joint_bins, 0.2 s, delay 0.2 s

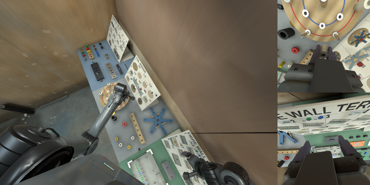R joints 37 77 -80 132 -63 -35 166, 221 -325 227, 0 0 -100, -50 -87 0, 94. L joints -6 0 2 99 7 -93 72, 395 265 141, 0 -1 -100, 99 -17 0, 25. Torso joints 681. Base. Head 29 68. Camera 210 28 969, 33 18 -93, 48 -88 0

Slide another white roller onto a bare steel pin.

128 128 128 128 128 128 128 255 136 129 131 120 127 128 125 0 128 128 128 128 128 128
